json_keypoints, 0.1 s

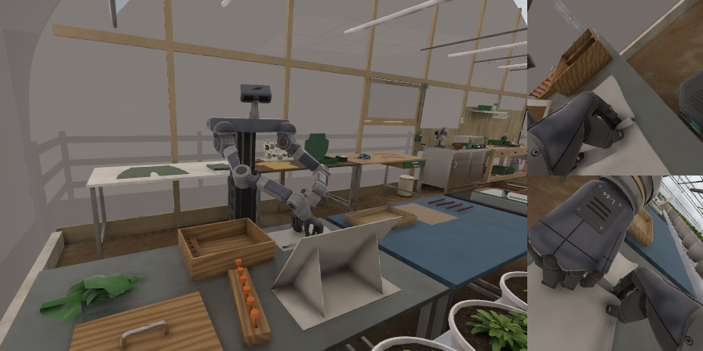R 592 46 16, 0 -1 -100, 2 100 -1, 7, tips 15 33 126, 21 56 126, 4 53 126, -12 47 122, -28 49 109. L 475 45 16, 0 -1 -100, 2 100 -1, 4, tips 14 -32 125, 21 -52 126, 4 -51 126, -12 -47 122, -28 -49 109. Base. Camera 1497 -720 589, -86 47 -23, 47 88 3
{"right": {"points": [592.1, 46.3, 136.1, 591.7, 32.4, 16.2, 592.1, 58.9, 16.0], "thumb": [14.6, 32.9, 125.7], "index": [21.1, 55.7, 125.9], "middle": [4.3, 53.3, 126.0], "ring": [-12.3, 47.1, 121.7], "little": [-28.0, 49.4, 108.8]}, "left": {"points": [474.5, 46.0, 135.9, 474.9, 57.4, 15.8, 474.5, 33.4, 16.0], "thumb": [13.8, -32.4, 125.4], "index": [20.7, -51.8, 125.5], "middle": [3.9, -50.8, 125.9], "ring": [-12.4, -47.4, 122.1], "little": [-27.9, -49.1, 109.3]}, "base": [0.0, 0.0, 0.000]}

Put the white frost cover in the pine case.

{"right": {"points": [592.4, 45.4, 136.1, 591.7, 34.6, 16.2, 592.0, 54.6, 16.0], "thumb": [14.7, 35.5, 124.5], "index": [21.1, 49.1, 125.3], "middle": [4.4, 47.1, 125.5], "ring": [-12.3, 46.9, 121.6], "little": [-27.9, 49.1, 108.7]}, "left": {"points": [475.3, 46.8, 136.2, 475.1, 56.7, 16.2, 474.8, 36.3, 16.2], "thumb": [15.2, -36.3, 124.5], "index": [20.7, -47.9, 124.5], "middle": [4.0, -51.4, 124.9], "ring": [-12.3, -47.6, 121.9], "little": [-27.8, -49.2, 109.3]}, "base": [-0.1, -0.2, 0.000]}
